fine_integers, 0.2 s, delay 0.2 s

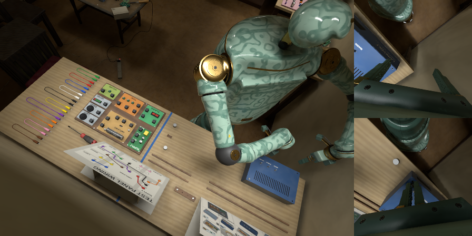R 296 75 106, 0 1 -100, -32 95 0, 8. L 390 320 133, 0 0 -100, 0 100 0, 110. Base. Camera 464 -503 1034, -42 17 -89, 20 98 10
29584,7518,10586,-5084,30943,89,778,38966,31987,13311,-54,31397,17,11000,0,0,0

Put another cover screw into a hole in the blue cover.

29550,7434,9838,-5083,30945,91,0,38964,31973,13316,-53,31397,20,11000,-12,-14,-5
